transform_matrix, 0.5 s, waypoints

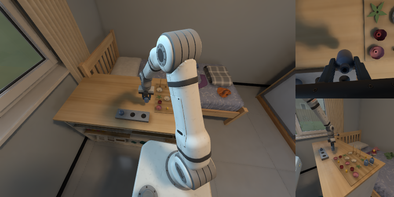R 489 259 113, 0 -1 -100, 6 -100 1, 39. Base. Camera -3 163 757, 60 11 -79, 17 -98 0
matrix: 0.998 0.059 0.004 0.489 0.059 -0.998 -0.007 0.259 0.004 0.008 -1.000 0.113; gripper: 0.039
base: 0.000 0.000 0.000

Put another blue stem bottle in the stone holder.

matrix: 0.998 0.059 0.000 0.403 0.059 -0.998 -0.004 0.338 0.000 0.004 -1.000 0.104; gripper: 0.000
